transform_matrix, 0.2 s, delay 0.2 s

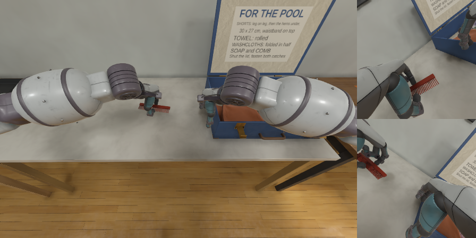R 602 -122 206, -1 4 -100, 100 7 -1, 93, tips 21 2 153, 30 115 155, 6 115 155. L 650 116 196, 3 -1 -100, -99 16 -3, 17, tips 24 -32 133, 26 -83 135, 9 -56 81. Base. Head 0 49. Camera 198 0 632, 66 0 -75, 0 -100 0
right matrix: -0.073 0.997 -0.011 0.602 0.997 0.073 0.039 -0.122 0.039 -0.008 -0.999 0.206; gripper: 0.093; thumb: 0.021 0.002 0.153; index: 0.030 0.115 0.155; middle: 0.006 0.115 0.155
left matrix: -0.159 -0.987 0.029 0.650 -0.987 0.159 -0.011 0.116 0.006 -0.031 -1.000 0.196; gripper: 0.017; thumb: 0.024 -0.032 0.133; index: 0.026 -0.083 0.135; middle: 0.009 -0.056 0.081
base: 0.000 0.000 0.000
head: -0.001 0.848

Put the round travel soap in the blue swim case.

right matrix: -0.073 0.997 -0.011 0.602 0.997 0.073 0.039 -0.123 0.040 -0.008 -0.999 0.206; thumb: 0.021 0.001 0.153
left matrix: -0.159 -0.987 0.030 0.650 -0.987 0.159 -0.010 0.115 0.006 -0.031 -1.000 0.196; gripper: 0.013; thumb: 0.024 -0.033 0.132; index: 0.026 -0.079 0.134
base: 0.000 -0.017 0.006
